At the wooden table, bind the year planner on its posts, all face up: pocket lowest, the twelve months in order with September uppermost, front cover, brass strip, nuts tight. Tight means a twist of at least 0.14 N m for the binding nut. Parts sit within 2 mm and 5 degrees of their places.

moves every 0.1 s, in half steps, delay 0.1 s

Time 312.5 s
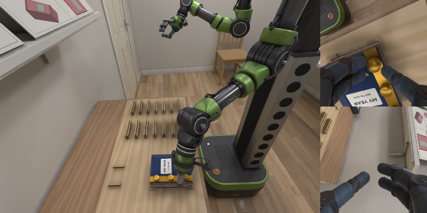C538 R499555500430521431485402485011t500486645i512514647m488514647e610557505 L512637329505599512458513410022t500520646i512481646m488481647e585554385

L505496498498356499500t500501500m500499500
L504496500498352499500i500499500
L506498501498350499500
L505498503498348499500
L507498504501350498500
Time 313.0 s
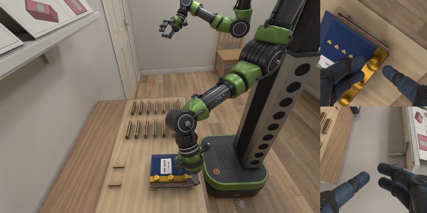C538 R498555500430521431485402485011t500486645i512514647m488514647e610557505 L512636329492599510556513418025t500521646i512480647m488480647e577551381

L506498506501350498500
L505498507503350499500
L503498506503350499500
L502496505503350499500
L502496505503350499500
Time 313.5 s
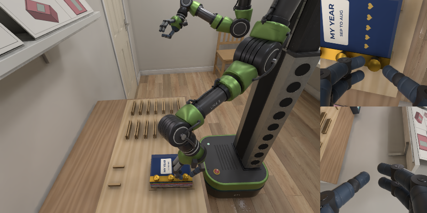C538 R498555500430521431485402485011t500486645i512514647m488514647e610557505 L512636330487599497598514513025t500521646i512479647m488480647e570547374

L499496506503350499500
L499498506504350500500
L497498505504350502500
L498498504502348501500
L496498503502348501500
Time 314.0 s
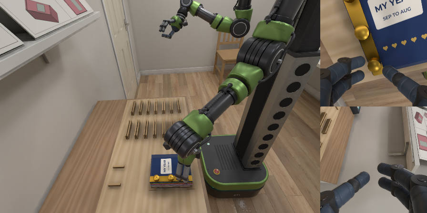C538 R498555500430521431485402485011t500486645i512514647m488514647e610557505 L512636330496599488534513593025t500521646i512479647m488480647e571547371

L497498501502350501500
L497498501501350503500
L498500499501350503500
L499500497501350503500
L500502496499350502500
